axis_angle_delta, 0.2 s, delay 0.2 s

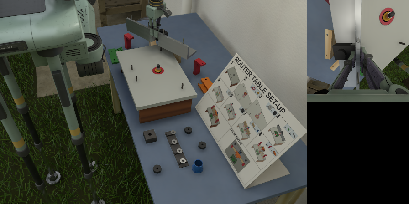R 575 157 238, 0 0 -100, -85 -53 0, 11. Base. Camera 187 -1051 1030, 21 67 -71, 96 -29 1

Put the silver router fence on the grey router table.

position: -1.1 -8.5 0.9; rotation: 0.01 -0.01 -1.00 17.8; gripper: 0.0
base: 0.0 0.0 0.0
